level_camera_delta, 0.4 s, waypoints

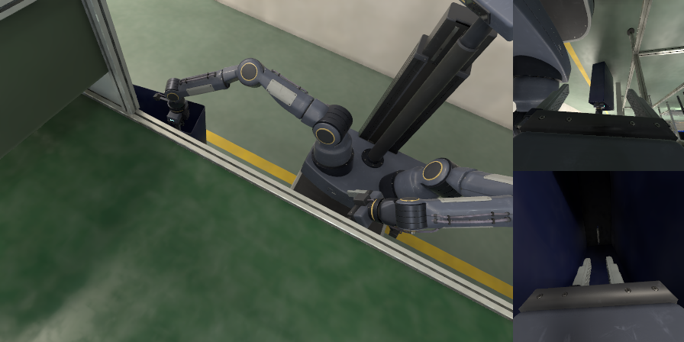R -214 1089 847, 0 100 0, 26 0 96, 28. L 361 819 374, -45 79 42, -68 0 -73, 110. Camera 1503, 10 86 50, 99 -12 0

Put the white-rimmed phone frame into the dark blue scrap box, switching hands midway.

R500397500500500500500 L500500500
